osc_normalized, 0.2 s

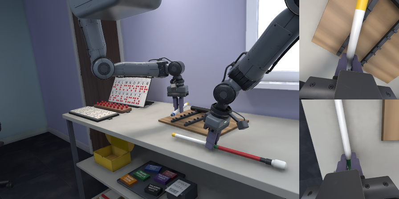R 187 -228 20, 0 28 -96, 100 -1 0, 14. L 353 36 75, 1 0 -100, 26 -96 0, 16. Base. Camera -459 -585 358, 69 70 -21, 70 -71 -8

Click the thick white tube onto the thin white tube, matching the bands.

[0.000, 0.000, 0.000, 0.000, 0.000, 0.000, 1.00, -0.173, 0.091, -0.018, 0.002, 0.014, -0.505, 1.00, 0.000, 0.000, 0.000]
